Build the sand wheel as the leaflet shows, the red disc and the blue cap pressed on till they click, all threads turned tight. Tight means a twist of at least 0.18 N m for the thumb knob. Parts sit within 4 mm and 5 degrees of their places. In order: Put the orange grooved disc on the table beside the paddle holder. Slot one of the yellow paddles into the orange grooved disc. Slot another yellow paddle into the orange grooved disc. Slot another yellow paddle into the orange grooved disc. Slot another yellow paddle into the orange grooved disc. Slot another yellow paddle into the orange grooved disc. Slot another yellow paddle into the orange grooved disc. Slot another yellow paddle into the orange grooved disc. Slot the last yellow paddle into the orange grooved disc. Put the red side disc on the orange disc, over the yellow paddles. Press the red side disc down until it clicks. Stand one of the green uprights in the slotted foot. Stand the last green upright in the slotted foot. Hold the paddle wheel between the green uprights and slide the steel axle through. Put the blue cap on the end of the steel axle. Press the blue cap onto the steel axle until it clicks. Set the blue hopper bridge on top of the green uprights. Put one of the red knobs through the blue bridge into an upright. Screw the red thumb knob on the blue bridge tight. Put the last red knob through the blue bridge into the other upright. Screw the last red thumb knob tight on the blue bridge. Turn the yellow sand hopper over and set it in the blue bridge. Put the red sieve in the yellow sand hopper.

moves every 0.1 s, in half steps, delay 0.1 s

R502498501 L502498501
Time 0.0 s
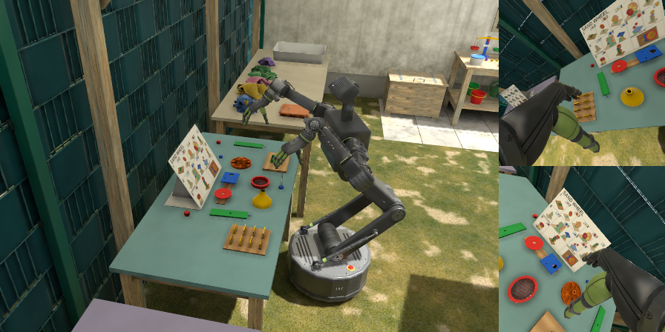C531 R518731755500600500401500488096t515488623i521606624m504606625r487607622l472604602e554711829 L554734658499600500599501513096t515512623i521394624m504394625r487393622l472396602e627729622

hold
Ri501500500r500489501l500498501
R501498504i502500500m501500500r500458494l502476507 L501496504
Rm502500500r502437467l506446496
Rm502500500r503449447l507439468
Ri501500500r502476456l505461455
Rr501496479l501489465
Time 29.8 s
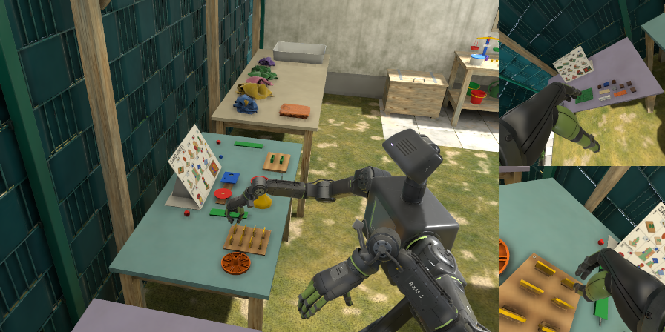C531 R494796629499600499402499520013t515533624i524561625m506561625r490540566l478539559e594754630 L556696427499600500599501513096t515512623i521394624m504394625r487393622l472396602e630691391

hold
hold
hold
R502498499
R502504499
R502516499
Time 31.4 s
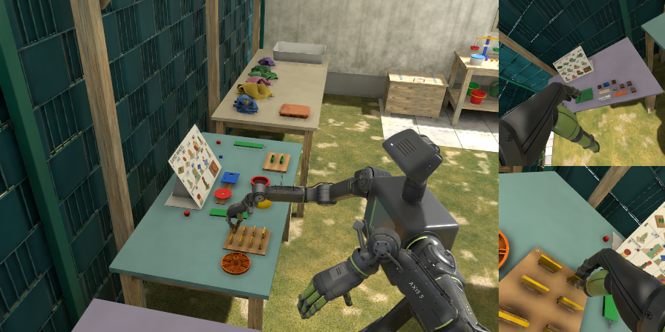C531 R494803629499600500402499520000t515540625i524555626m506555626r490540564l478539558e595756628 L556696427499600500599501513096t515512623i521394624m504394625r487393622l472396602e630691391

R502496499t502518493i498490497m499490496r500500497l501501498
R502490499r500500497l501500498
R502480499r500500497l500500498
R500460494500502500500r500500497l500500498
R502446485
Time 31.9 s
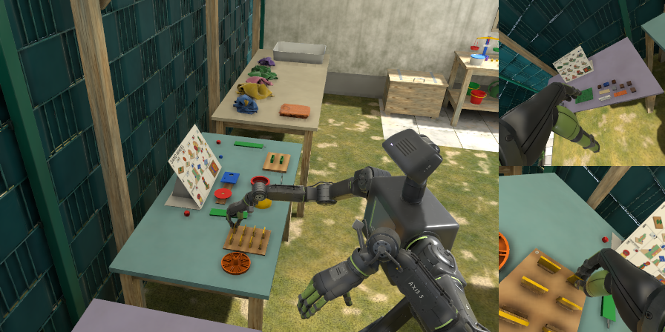C531 R494801629499600500402499520000t515540625i523554626m506554626r490540560l479540554e595756629 L556696427499600500599501513096t515512623i521394624m504394625r487393622l472396602e630691391

R502448462500504500500m500492495r500501497l500501498
R499460436501506502500
R498478409501508502500
R499492395501508502500r499501499l500501499
R499500388501508502500
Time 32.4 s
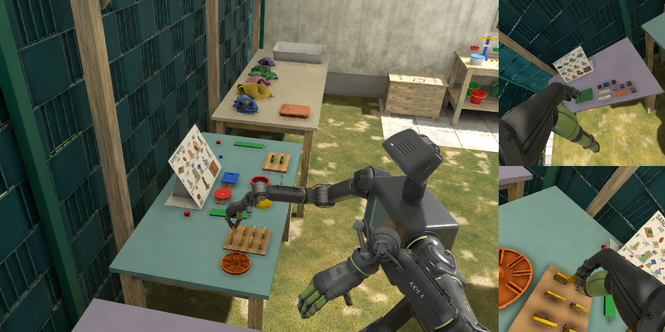C531 R494791613498600500403498525000t515540625i523554626m507554625r490541557l479541552e592757626 L556696427499600500599501513096t515512623i521394624m504394625r487393622l472396602e630691391

R499502387501510502500
R500502386501510502500r500502499l500500499
R501502388501508502500
R499504397501508502500
R499506411501508502500
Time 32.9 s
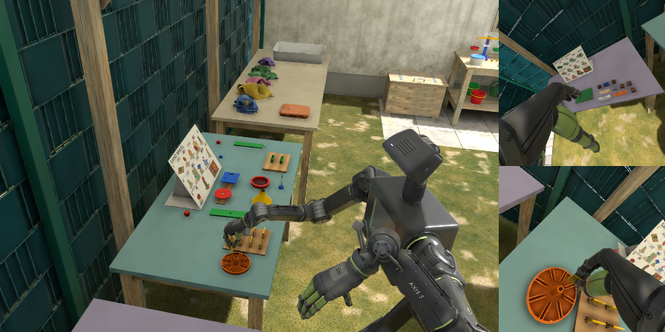C531 R493792582496600501406496533000t515540625i523554626m507554625r490543556l478542551e586764609 L556696427499600500599500513096t515512623i521394624m504394625r487393622l472396602e630691391

R502508437
R502506462500502500500
R502504485498502501500
R501502498
hold
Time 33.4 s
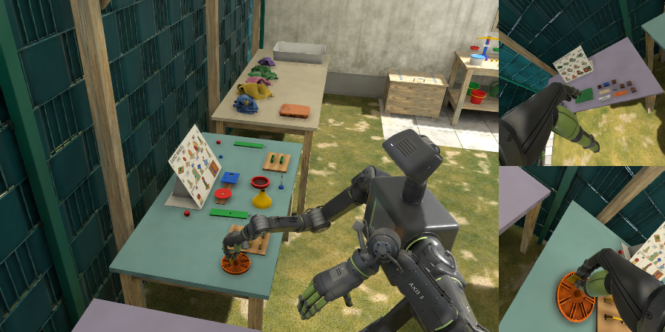C531 R493793569496600501407496537000t515540625i523554626m507554625r490543556l478542551e582767598 L556696427499600500599501513096t515512623i521394624m504394625r487393622l472396602e630691391

hold
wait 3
R502498506
hold
hold
hold
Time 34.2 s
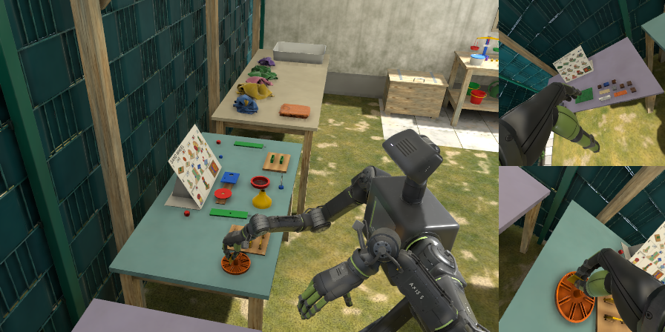C531 R493794570496600501407496537000t515540625i523554626m507554625r490543556l478542551e583767598 L556696427499600500599501513096t515512623i521394624m504394625r487393622l472396602e630691391

R502504501
R504508501496498501500
R505516503495496503500
R503522505497496503500
R503526505e509504510
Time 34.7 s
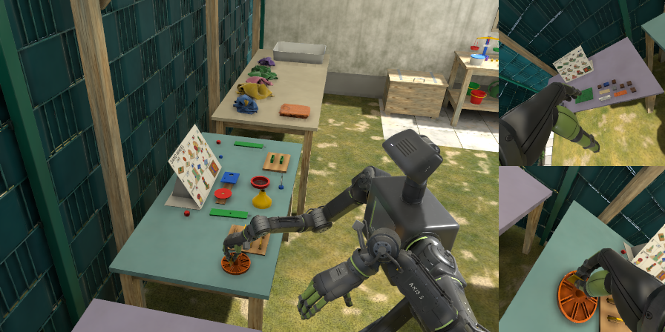C531 R493797570494600499407495535000t515540625i523554626m507554625r490543556l478542551e584768599 L556696427499600500599501513096t515512623i521394624m504394625r487393622l472396602e630691391

R503524503498500501500
R501518504
R501514504
R502512501
R502512501
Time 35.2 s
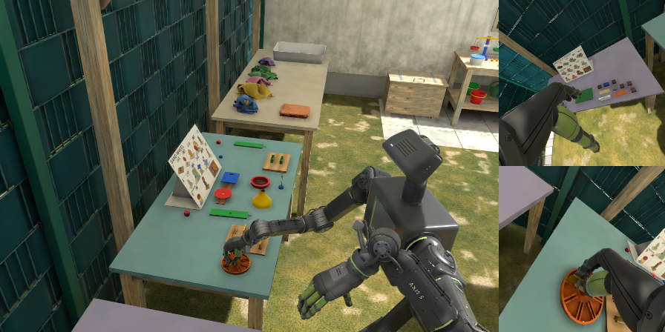C531 R493802570494600498406496535000t515540625i523554626m507554625r490543556l478542551e586769600 L556696427499600500599501513096t515512623i521394624m504394625r487393622l472396602e630691391

R502510501
R502506501
hold
hold
R501500502t501509497i499495498m500496498
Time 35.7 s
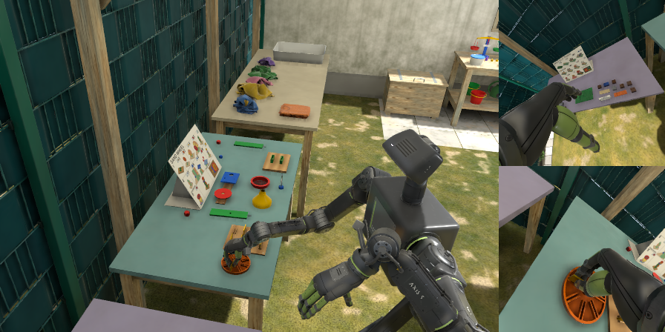C531 R493804570494600498406495535000t515540625i523554626m507554625r490543556l478542551e587769600 L556696427499600500599501513096t515512623i521394624m504394625r487393622l472396602e630691391

Rt499500500i500499500m500499500
Rt500498500i500502500m500502500
Rt500496500i500504500m500504500
Rt500494500i500507500m500507500r500499502l500499501
R501496502t500494499r500497504l501498505
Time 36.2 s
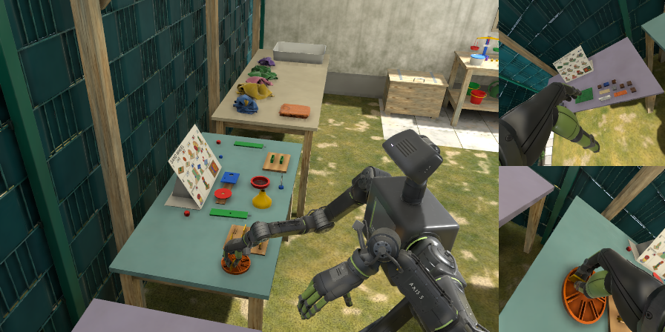C531 R493804570494600498406496535005t515537625i523557626m507557625r490543556l478542551e587769600 L556696427499600500599501513096t515512623i521394624m504394625r487393622l472396602e630691391

R501486502t500497500i500503500m500503500r500499505l500499504
R501472504r500499503l501498504
R500458516500498500500r500500502l501499504
R500450537502496499500i500499500r500500502l501499504
R496456569501494498500r500500502l500501503
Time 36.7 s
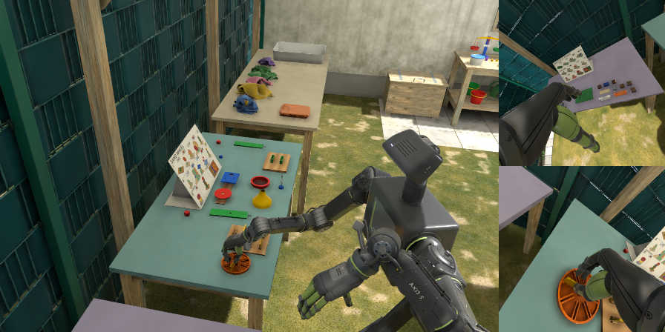C531 R493798572494600498406496534013t515533625i523561626m507561625r490541561l479539557e586768601 L556696427499600500599501513096t515512623i521394624m504394625r487393622l472396602e630691391

R493470597501490496500r500500502l500500502
R492480616501488496500r500500502l500500501
R493490622501488496500r500500502
R494502609501488498500r500500502
R495514590501490498500
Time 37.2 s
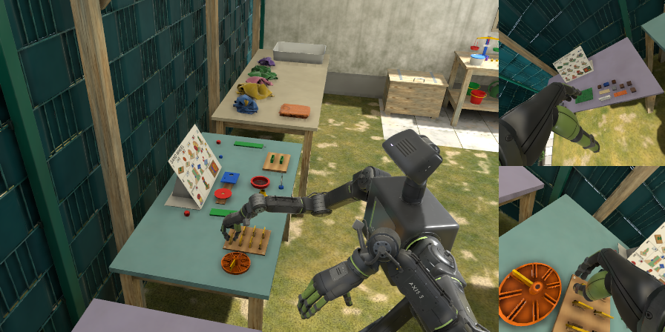C531 R491792600498600499403498525013t515533625i523560626m507561625r490541565l478539560e587761616 L556696427499600500599501513096t515512623i521394624m504394625r487393622l472396602e630691391

R497522559501494498500r500499501
R500522529
R501514510
hold
hold
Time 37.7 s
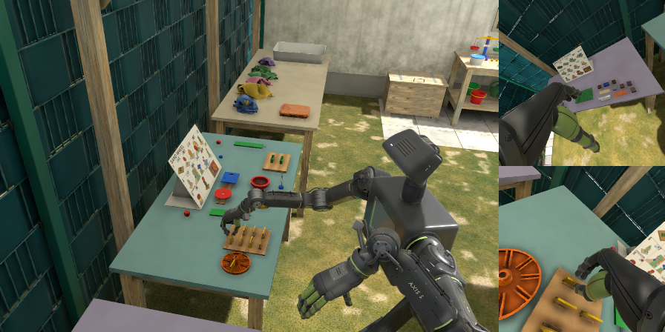C531 R490797611500600500402500521013t515533625i523560626m507561625r490540566l478539560e589759622 L556696427499600500599501513096t515512623i521394624m504394625r487393622l472396602e630691391

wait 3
R501496498
hold
R502498499
hold
hold
R502510501
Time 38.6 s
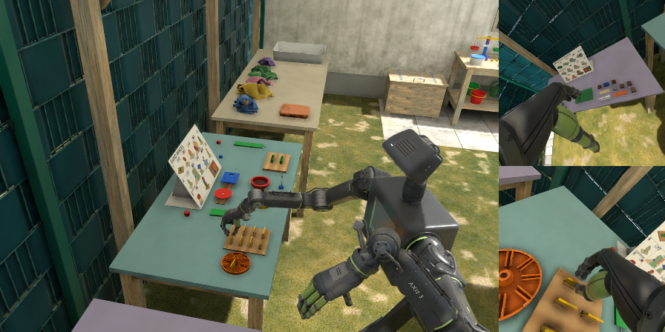C531 R490797611499600500402499521013t515533625i523560626m507561625r490540566l478539560e589759622 L556696427499600500599501513096t515512623i521394624m504394625r487393622l472396602e630691391

R502520501t500507500i500494500m500495500
R502526499500498500500
R502524499t500507499i500493499m500495500
R502514499t500506499i500494499m500495500
Rt500502499i500498499m500495500
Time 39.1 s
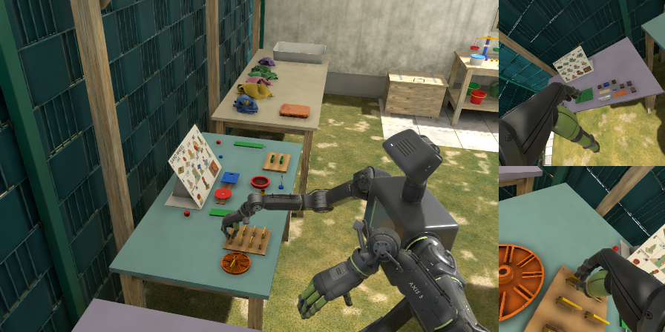C531 R490802611500600500402500520002t515538625i524555626m507557625r490540566l478539560e590760621 L556696427499600500599501513096t515512623i521394624m504394625r487393622l472396602e630691391

R502500501t500503499m499499499
Rt501510497i499496498m499498498r500500499l501500499
Rt502517494i498493497m499495496r500500497l501500497
Rt502519493i498491497m499492496
R502498501r500500497l501500497
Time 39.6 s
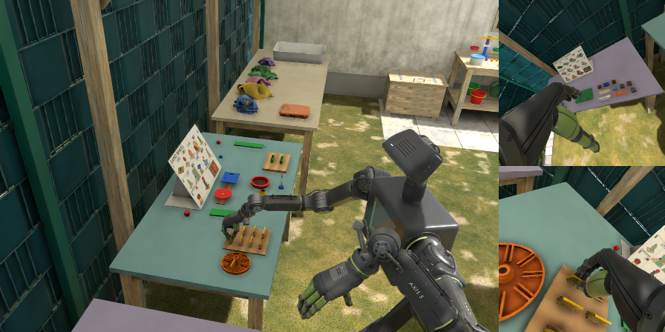C531 R490803611499600500402499520000t515540624i524554625m506555625r490540565l479539558e590760620 L556696427499600500599501513096t515512623i521394624m504394625r487393622l472396602e630691391

R502490501r500500497l501501497
R502476499i498491496
R504456491498496501500r500500497l500500498e495486514
R508442477498490501500r500500497l500500498
R515448448501478502500
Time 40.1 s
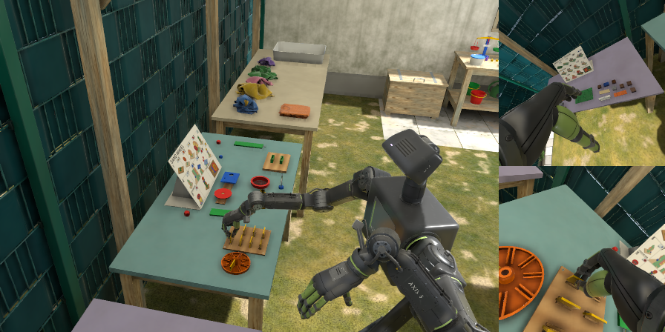C531 R491798610499600499402500519000t514540624i524553625m506555625r490540560l479540554e590759622 L556696427500600500599500513096t515512623i521394624m504394625r487393622l472396602e630691391

R520466420501466502500
R526486398499456502500i497491497r500501498l500501499
R530500386499450502500
R530506386499452504500
R528508397499456502500r499501499l500501499
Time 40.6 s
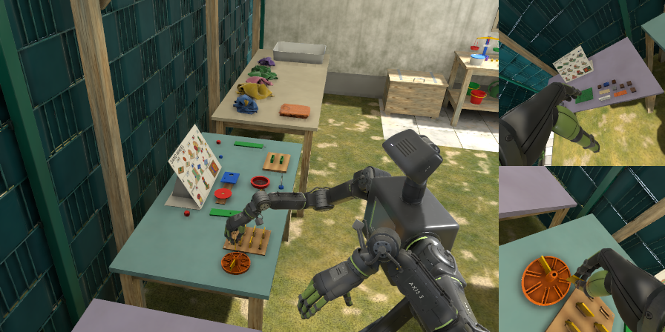C531 R496791588497600499401497485000t514540624i524554626m506555625r491541557l479540552e590759622 L556696427499600500599501513096t515512623i521394624m504394625r487393622l472396602e630691391

R522510426498468501500
R513506455499480502500
R507504481r500502499
R503500497
hold
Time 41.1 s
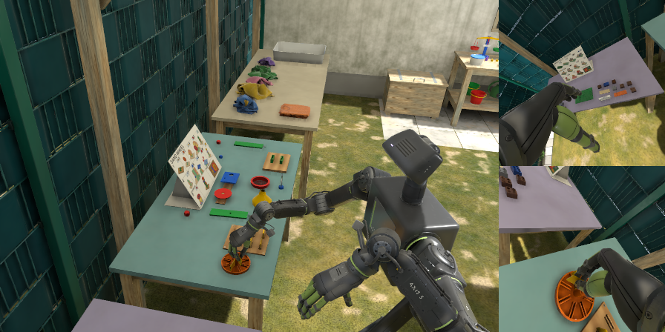C531 R501794570495600498408495461000t514540624i523554626m506555625r490542556l478541551e589761618 L556696427499600500599501513096t515512623i521394624m504394625r487393622l472396602e630691391

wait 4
R501498504
hold
hold
hold
R502504501498500499500
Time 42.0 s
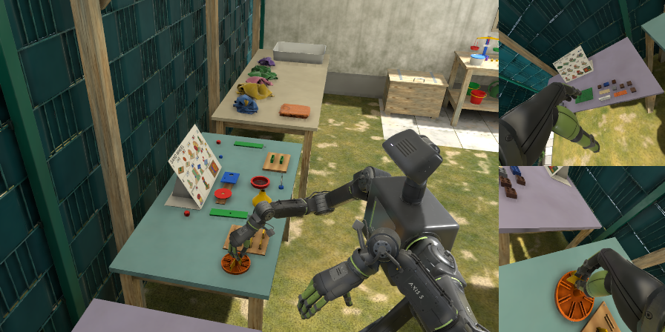C531 R501793570496600498408495461000t514540624i523554626m506555625r490543556l478541551e589761619 L556696427499600500599501513096t515512623i521394624m504394625r487393622l472396602e630691391

R502508501497502497500
R501516502495504495500
R501522502495504495500
R501526502497504497500
R501524504
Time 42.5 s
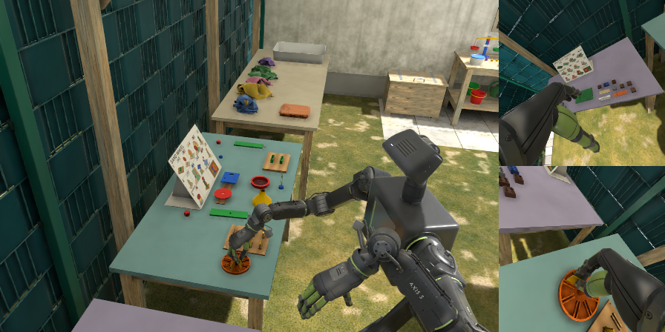C531 R501798570499600494407497463000t514540624i523554626m506555625r490543556l478541551e590762618 L556696427499600500599501513096t515512623i521394624m504394625r487393622l472396602e630691391

R501518504
R501514504
R501512502
R501510502
R502508501
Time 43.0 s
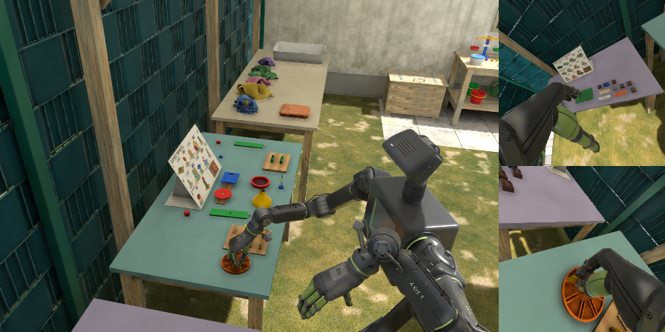C531 R500803571499600494407497464000t514540624i523554626m505554625r490543556l478541551e591763617 L556696427499600500599501513096t515512623i521394624m504394625r487393622l472396602e630691391

R502510501
Ri498490496m500494497
R502510501
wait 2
R502506501
R502502501
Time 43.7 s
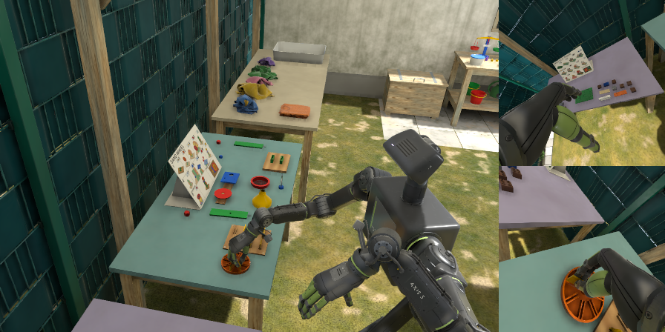C531 R500803571498600494407496464000t514540624i524553626m506554625r490543556l478541551e591763616 L556696427499600500599501513096t515512623i521394624m504394625r487393622l472396602e629691391

R502496501499500498500
R502490501500500500500
R501486502
R501486502
R502490501
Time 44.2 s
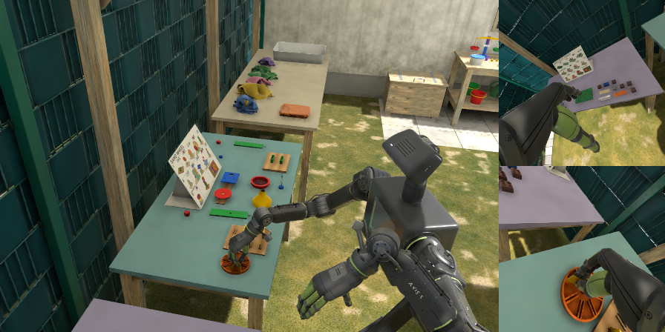C531 R500801571498600495407497464000t514540624i524553626m506555625r490543556l478541551e591763617 L556696427500600500599500513096t515512623i521394624m504394625r487393622l472396602e629691391

hold
hold
hold
hold
R502498499501502502500
R502500501501504502500
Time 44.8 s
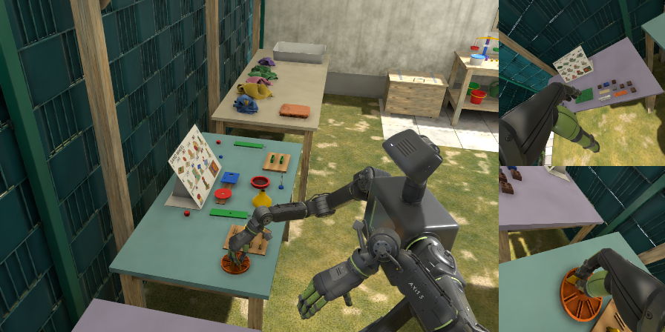C531 R500800571498600495407496464000t514540624i524553626m506555625r490543556l478541551e591763617 L556696427499600500599501513096t515512623i521394624m504394625r487393622l472396602e630691391

R502506501
R501510502500502500500
R501514502
R502512501
R502508501
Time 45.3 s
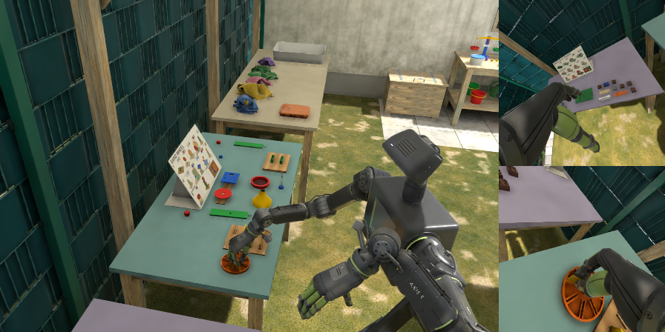C531 R500803571497600495406496466000t514540624i524553626m506555625r490543556l478541551e591764616 L556696427499600500599501513096t515512623i521394624m504394625r487393622l472396602e630691391

hold
R502508501
hold
hold
R502502501
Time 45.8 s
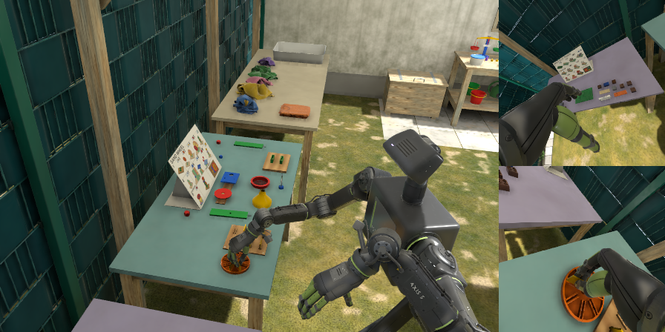C531 R500803571496600495406495466000t514540624i524553626m506554625r490543556l478541551e591764616 L556696427499600500599501513096t515512623i521394624m504394625r487393622l472396602e629691391

R502494501
R502488501500500500500
R501484502
R502488501
hold
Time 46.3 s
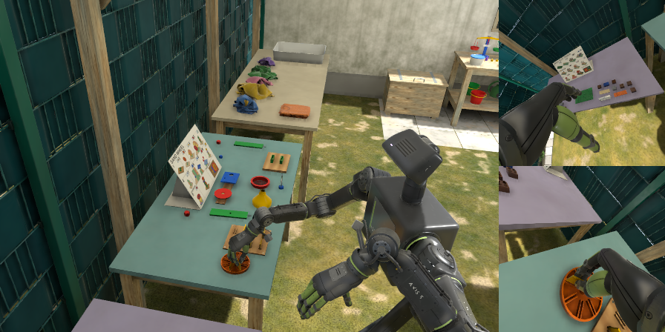C531 R500801571497600495406495466000t514540624i524553626m506555625r490543556l478541551e591764617 L556696427500600500599500513096t515512623i521394624m504394625r487393622l472396602e629691391

hold
R501498502
hold
hold
hold
R502500501500502500500t501517493i497489495m500494497
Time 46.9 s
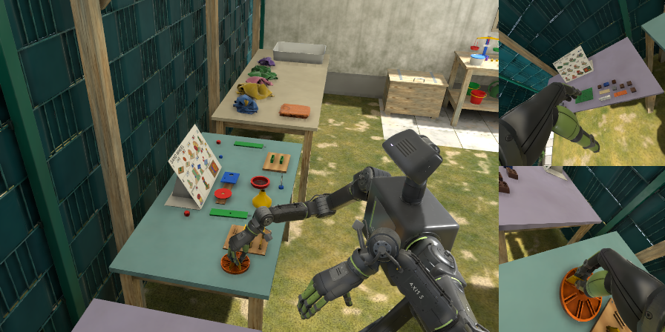C531 R500801571497600495406495466000t514540624i524553626m506555625r490543556l478541551e591763617 L556696427499600500599501513096t515512623i521394624m504394625r487393622l472396602e630691391

R502504501
R502510501
R501514502
R502512501t503517493i499491496
R504514501
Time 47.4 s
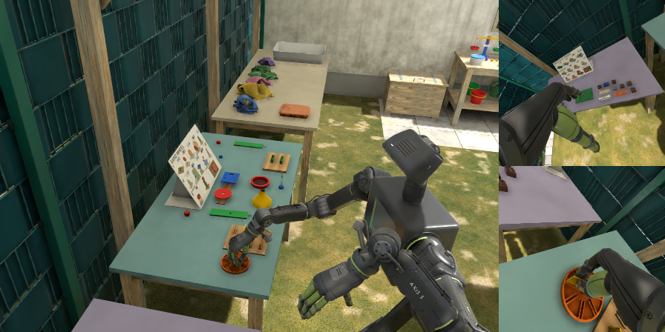C531 R500802571496600495406495467000t513541624i522553625m506556625r490543556l478541551e591764616 L556696427499600500599501513096t515512623i521394624m504394625r487393622l472396602e630691391

hold
hold
hold
hold
hold
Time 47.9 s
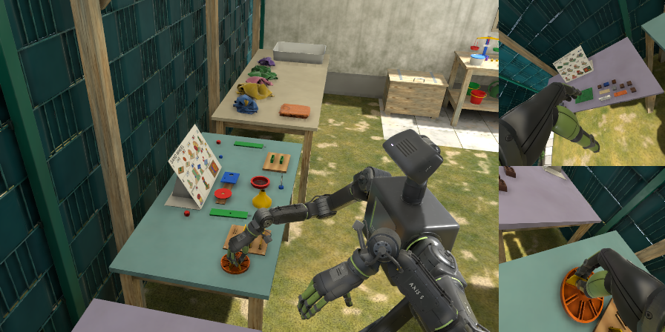C531 R499802571496600495406494467000t513542623i524553625m507557625r490543556l478541551e591764616 L556696427499600500599501513096t515512623i521394624m504394625r487393622l472396602e629691391

R505508503t503515495i497489496m499491497
R505504503
R504496501500500500500
R502490501
R501488502
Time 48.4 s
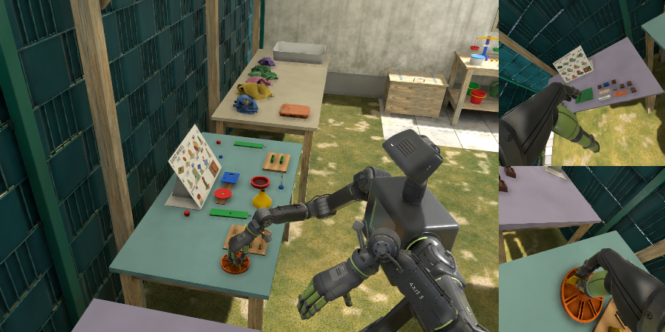C531 R499802571496600495406495467000t513540624i523553625m506556626r490543556l478541551e591764616 L556696427500600500599500513096t515512623i521394624m504394625r487393622l472396602e629691391

R500486500
Rt504517494m500492496
hold
hold
R502498501499502504500
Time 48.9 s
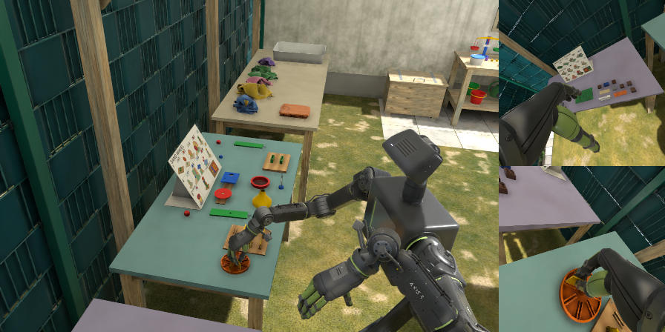C531 R499800571496600495406495467000t514540624i523553625m507555626r490543556l478541551e591763616 L556696427499600500599501513096t515512623i521394624m504394625r487393622l472396602e630691391

R504498501500504506500
R507498502500508508500
R506500500499510511500
R506504500498508509500
R503508503500504506500
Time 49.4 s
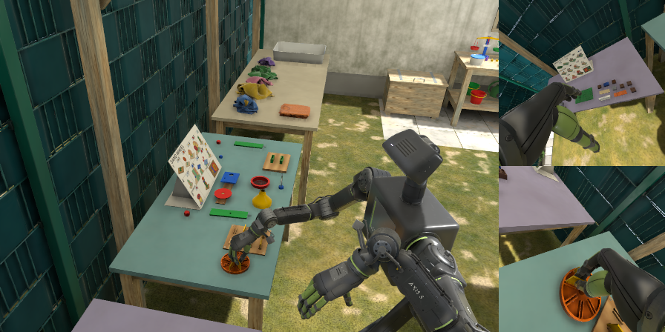C531 R500800571489599495404488473000t514540624i523553625m507555626r490543556l478541551e595765616 L556696427499600500599501513096t515512623i521394624m504394625r487393622l472396602e630691391

R501512504
R501514502
R502512501
R502506501
R502502501
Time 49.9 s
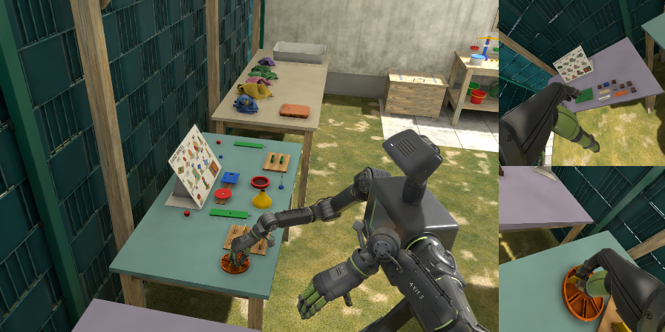C531 R500804571487599495404486474000t514540624i523553625m507555626r490543556l478541551e597767616 L556696427499600500599501513096t515512623i521394624m504394625r487393622l472396602e629691391

hold
hold
hold
Rt502509497i499495498m499496498
R501498502t500501500i500499500m500500501
Rt500498500i500502500m500502500
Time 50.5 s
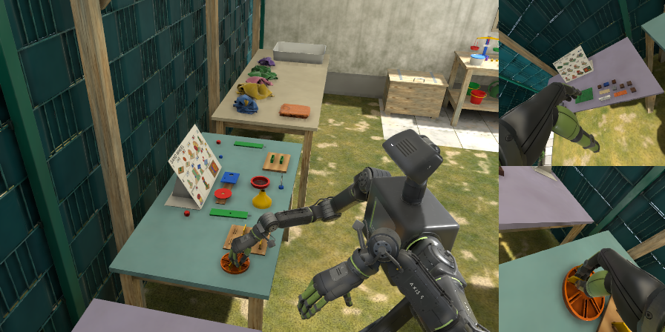C531 R500804571487599495404486474000t514540624i523553625m507555626r490543556l478541551e597767616 L556696427499600500599501513096t515512623i521394624m504394625r487393622l472396602e629691391

Rt500496500i500504500m500504500
Rt501494499i500507499m500507499r500499502l500499502
Rm500507499r500497503l501497503
R502490499r500498506l500498505
R502478501m499502500r500499504
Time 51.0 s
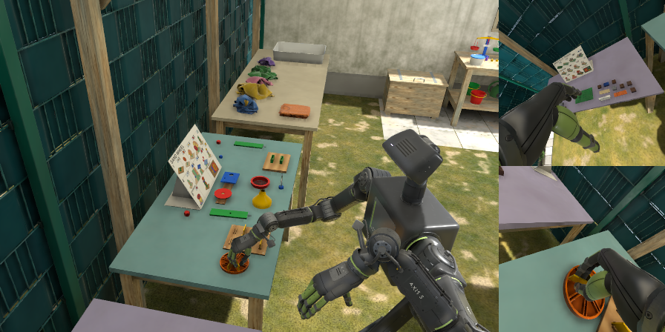C531 R500804571487599495404486474011t514534624i523559625m507562625r490542557l478540553e597767616 L556696427499600500599501513096t515512623i521394624m504394625r487393622l472396602e629691391

R503464512500502500500m499498500l500500502
R502454524500506500500r500500502l501500502
R504456547499510498500r500500502
R507466573500516494500r500500502
R510480592500522494500r500500502l500500502
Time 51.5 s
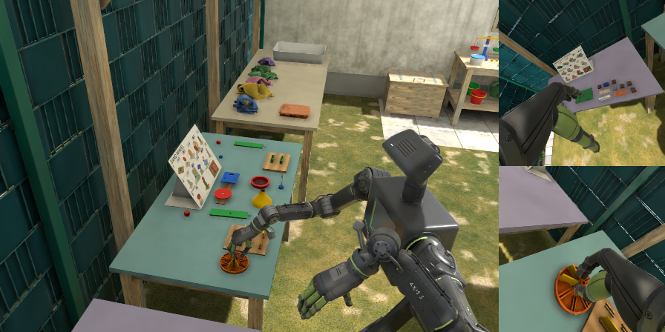C531 R500795576487599496403487478013t515533624i523561625m506561625r490540563l479539557e596764620 L556696427499600500599501513096t515512623i521394624m504394625r487393622l472396602e630691391

R510490607500526494500r500500502
R509494611500526492500r500500502
R511494611500526492500
R511494611502526493500
R510498607502526493500
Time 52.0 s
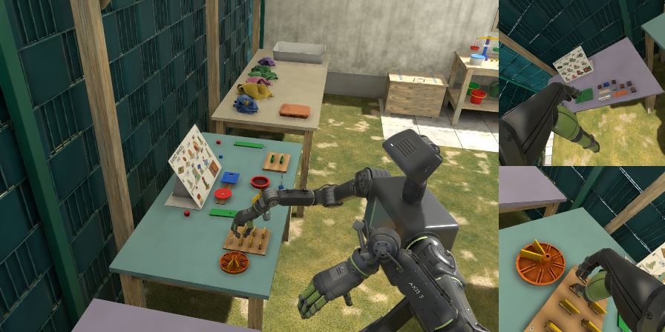C531 R503792604494600498400494501013t515533624i523561625m506561625r490540565l478539559e602758630 L556696427499600500599501513096t515512623i521394624m504394625r487393622l472396602e630691391

R508508591500522494500
R507518571500518494500
R506522544501512498500
R503522520
R504512507
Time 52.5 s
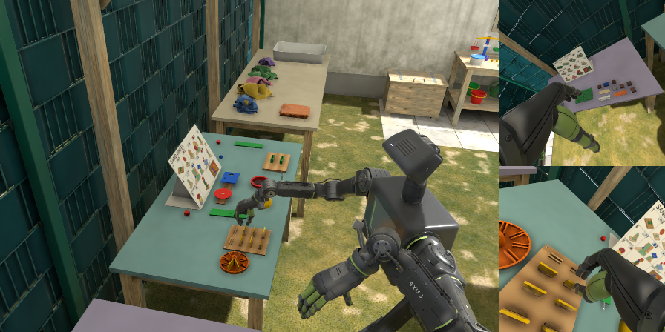C531 R505795626499600499402499519013t515533624i523561625m506561625r490540566l478539559e605755634 L556696427499600500599501513096t515512623i521394624m504394625r487393622l472396602e629691391

R502502501502500499500
hold
hold
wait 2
R501498498
hold
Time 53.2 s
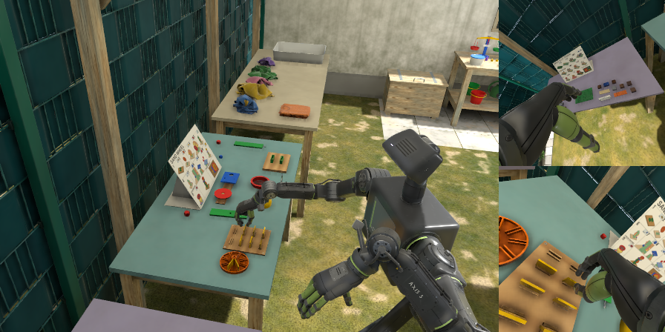C531 R505797627499600500402499520013t515533624i523561625m506561625r490540566l478539559e605755634 L556696427499600500599501513096t515512623i521394624m504394625r487393622l472396602e629691391

hold
hold
R502508499
R502520499t500503501i501497501m500496501
R502526499
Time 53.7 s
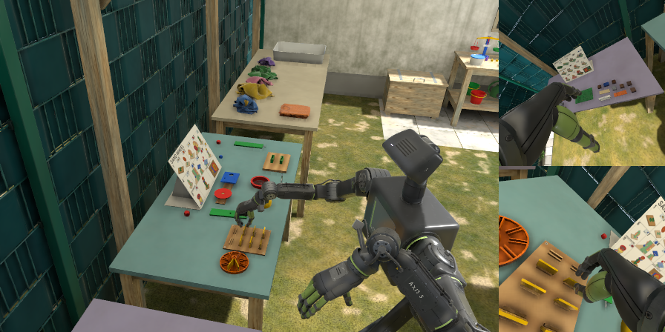C531 R505799627499600500402499520013t515533624i523561625m506561625r490540566l478539559e605756634 L556696427499600500599501513096t515512623i521394624m504394625r487393622l472396602e629691391

R502524501t500504500i500495500m500495500
R502514501t500506500i500493500m500494500
Rt500506500i500494500m500494500
Rt500505500i500494500m500495500
R502498499t501505498i499497498m500498498
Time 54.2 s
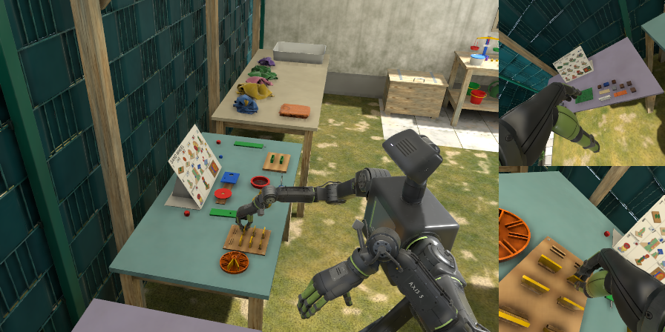C531 R505803627499600500402499520001t515538625i524554626m506554626r490540566l478539559e605757632 L556696427499600500599501513096t515512623i521394624m504394625r487393622l472396602e629691391

Rt501511495i498495497m500496496r500500498l501501498
Rt502518492i498493496m500493495r500500497
R502496499t502518493i498492497l501501497
R502486499t502516494r500500497
R502474499r500500497l500500498
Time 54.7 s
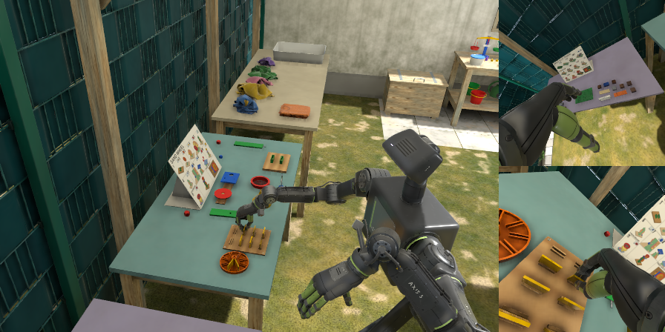C531 R505803627499600500402499520000t515540624i524554626m507554625r490541563l479540557e605757632 L556696427499600500599501513096t515512623i521394624m504394625r487393622l472396602e629691391

R501456496500496500500i498491496l500500498
R500444485498488501500r500500497l500500498
R502450468498474501500
R503466449500462500500i498492497r500501497l500501498
R501482435500450500500
